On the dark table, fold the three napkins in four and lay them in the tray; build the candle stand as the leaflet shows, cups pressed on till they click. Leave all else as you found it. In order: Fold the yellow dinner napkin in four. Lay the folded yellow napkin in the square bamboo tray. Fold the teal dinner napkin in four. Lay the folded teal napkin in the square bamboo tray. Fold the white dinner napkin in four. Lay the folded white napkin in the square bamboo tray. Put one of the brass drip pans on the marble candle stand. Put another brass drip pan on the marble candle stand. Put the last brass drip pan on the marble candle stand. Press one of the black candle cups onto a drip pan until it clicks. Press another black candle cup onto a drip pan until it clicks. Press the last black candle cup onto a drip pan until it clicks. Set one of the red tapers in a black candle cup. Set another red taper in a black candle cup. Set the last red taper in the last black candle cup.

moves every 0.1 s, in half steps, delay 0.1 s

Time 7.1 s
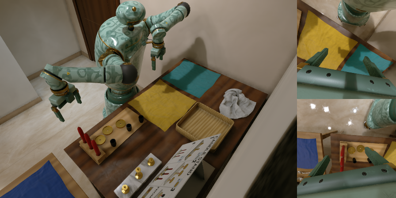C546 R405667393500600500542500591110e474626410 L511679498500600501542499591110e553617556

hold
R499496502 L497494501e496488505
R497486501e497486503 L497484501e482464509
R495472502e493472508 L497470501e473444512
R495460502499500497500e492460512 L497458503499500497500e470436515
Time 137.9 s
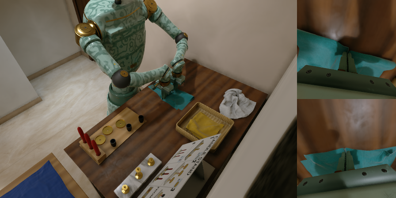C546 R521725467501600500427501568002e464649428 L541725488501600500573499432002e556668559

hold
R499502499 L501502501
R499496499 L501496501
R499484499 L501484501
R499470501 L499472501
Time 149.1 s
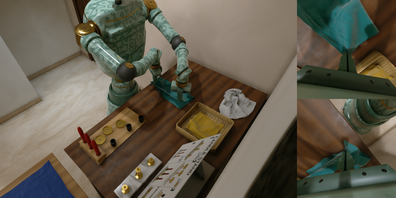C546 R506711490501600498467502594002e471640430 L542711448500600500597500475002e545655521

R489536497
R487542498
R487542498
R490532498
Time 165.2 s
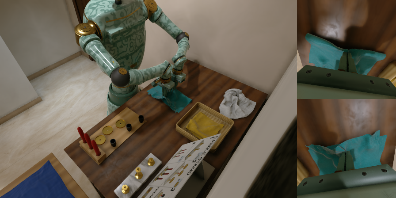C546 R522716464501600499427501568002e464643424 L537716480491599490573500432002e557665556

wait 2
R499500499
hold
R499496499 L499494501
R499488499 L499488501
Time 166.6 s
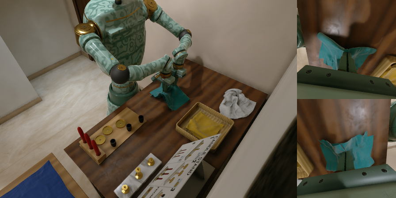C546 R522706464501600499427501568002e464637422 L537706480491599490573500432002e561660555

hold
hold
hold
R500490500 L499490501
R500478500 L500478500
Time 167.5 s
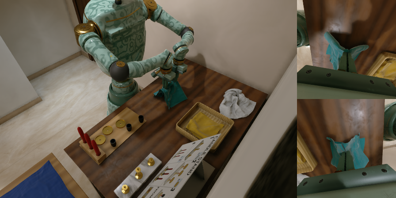C546 R522697463501600499427501568002e464632421 L537697480491599490573500432002e564655554

R505438493 L506436495500500500500
R506438489499498499500 L509438489499500499500
R512442481496498496500 L512442481497500497500
R517448471495500494500 L517446471495500494500
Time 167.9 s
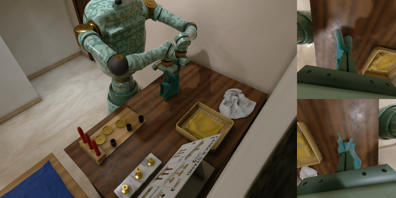C546 R524683462502600499426502567002e465623419 L539683478492599490573499432002e567647551

R521454464492500494500 L521452464493500493500
R525460459490500492500 L523458460492500491500
R526464457492500491500 L525464459492500491500
R525470459492500491500 L525468459492500491500e493492474
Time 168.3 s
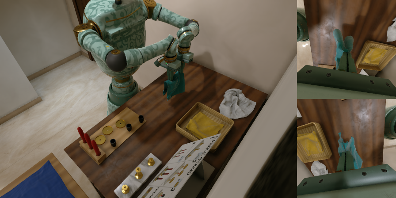C546 R529674453507600493427510567002e464616419 L544673470497599485573492432002e568639545

R517478468493500493500 L520478468493500493500
R511488479496500496500 L512488481495500494500
R505494490497502497500 L506492492
hold
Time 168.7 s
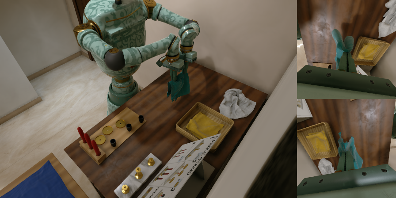C546 R532670447512599490427515567002e463614418 L548669463502598481572485433002e567638540

hold
L499500501
hold
hold
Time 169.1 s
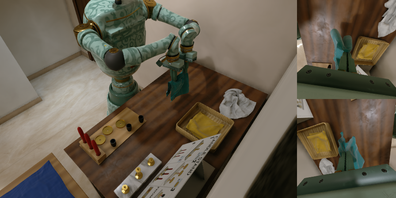C546 R532670447512599489428516567002e463614418 L548669463502598481572485433002e567638540

B503498500
B507494500
B512489500
B516485500
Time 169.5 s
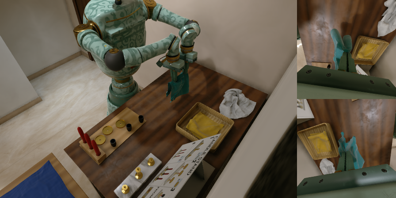C546 R533670445512599489428516567002e463614416 L548669461502598480572485433002e567638538

B518484500
B518485500
B515488500
B510491500
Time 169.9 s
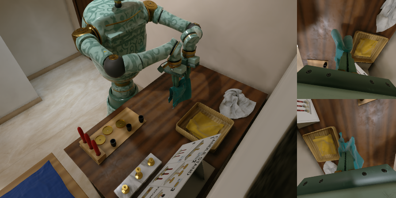C546 R534670435512599489428516567002e464614406 L549669451502598481572485433002e568638529

B505495500
hold
hold
hold
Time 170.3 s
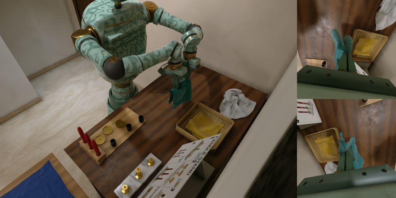C546 R534670432512599489428516567002e464614402 L549669448502598481572485433002e568638525

hold
hold
hold
hold
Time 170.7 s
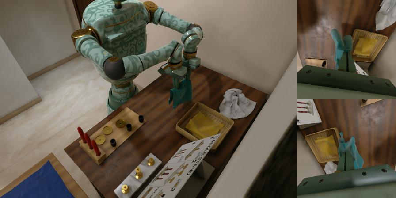C546 R534670432512599489428516567002e464614403 L549669448502598481572485433002e568638525

hold
hold
hold
hold
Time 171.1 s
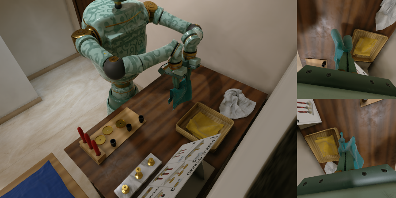C546 R534670432512599489428516567002e464614403 L549669448502598481572485433002e568638525

hold
hold
R506498495497500497500 L506498495497500497500
R515496487493500493500 L515496487493500493500
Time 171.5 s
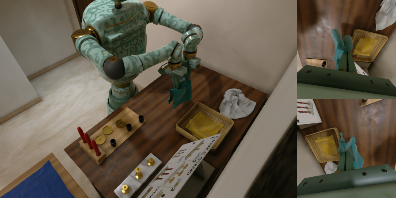C546 R534670432512599489428516567002e464614403 L549669448502598480572485433002e568638525

R527494473487500485500 L527492476487500485500
R537492463481500479500 L538492465481500479500
R544492457478500476500 L547492457478500476500
R549494453477500475500 L550494454477500475500
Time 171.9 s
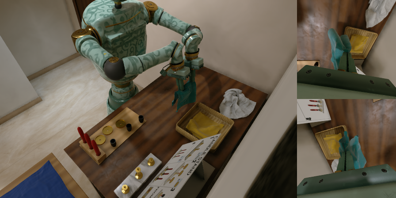C546 R541669426523595479430531565002e464615403 L556668442513595470570470435002e567640524

R552496450477502475500 L552496453479500474500
R552496450477502475500 L550496451479500474500
R550498449478500476500 L553498451478500476500
R550500449480500478500 L553500451480500478500
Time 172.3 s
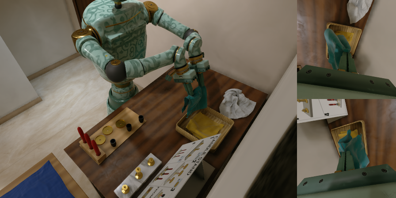C546 R552668415539585464438553558002e465618403 L567667431529585456562448441002e565645522

R550504451480500481500 L552502453480500478500
R550506451480500481500 L552504453480498478500
R550510451481500479500 L552508453481500479500
R549512450481500479500 L552512453482500481500
